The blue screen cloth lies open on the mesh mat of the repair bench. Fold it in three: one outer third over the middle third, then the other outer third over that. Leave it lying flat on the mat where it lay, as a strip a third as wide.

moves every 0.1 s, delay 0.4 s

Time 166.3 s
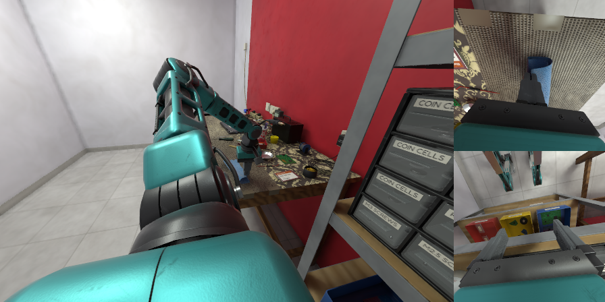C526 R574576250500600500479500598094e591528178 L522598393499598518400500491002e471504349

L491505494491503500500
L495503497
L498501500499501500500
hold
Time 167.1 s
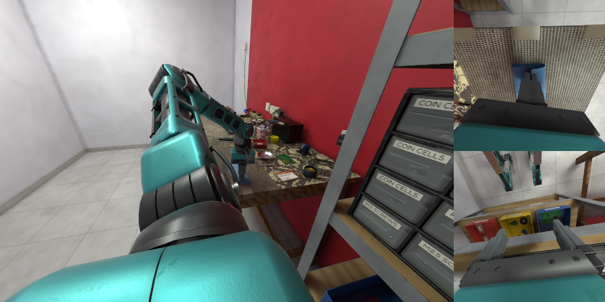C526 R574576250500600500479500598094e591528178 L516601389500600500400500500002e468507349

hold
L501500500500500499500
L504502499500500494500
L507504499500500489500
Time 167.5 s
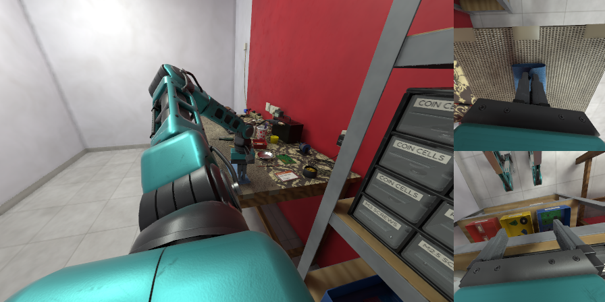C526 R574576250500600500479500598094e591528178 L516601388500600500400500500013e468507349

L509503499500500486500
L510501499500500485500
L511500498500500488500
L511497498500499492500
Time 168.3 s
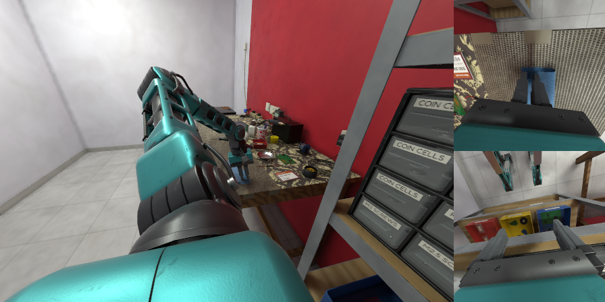C526 R574576250500600500479500598094e591528178 L522602388524597500403524500013e462508347

L504454483499494506540
L505457477499495507540
L506466477499495506540
L506476480499495505540
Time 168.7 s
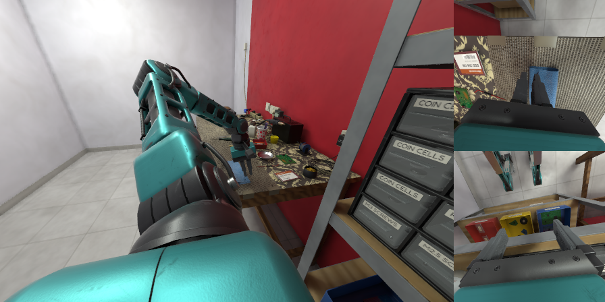C526 R574576250500600500479500598094e591528178 L524590385521598501402521493023e461500343

L504485486499496504540
L502492491499498503500
L501497496
L501499499
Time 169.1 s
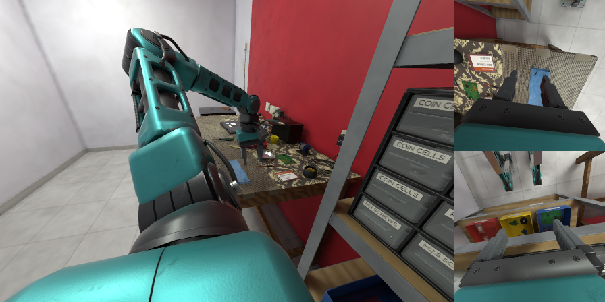C526 R574576250500600500479500598094e591528179 L526574377513599501402513486054e462492338

hold
hold
hold
hold
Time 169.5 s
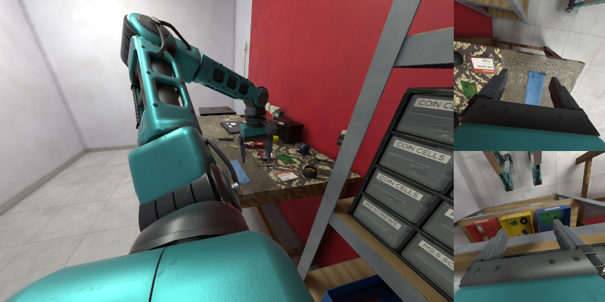C526 R574576250500600500479500598094e591528178 L527569373508600501402508482094e464489336

hold
hold
hold
hold
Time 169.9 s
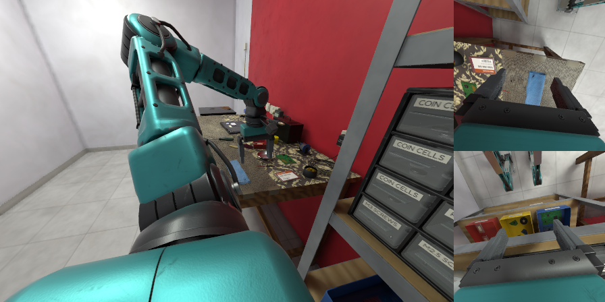C526 R574576250500600500479500598094e591528178 L527569373508600501402508482094e464489336

hold
hold
hold
hold
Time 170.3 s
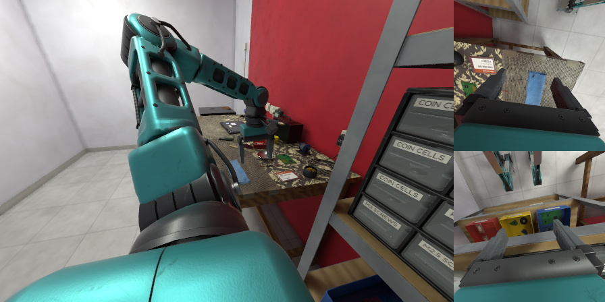C526 R574576250500600500479500598094e591528178 L527569373508600501402508482094e464489336

done
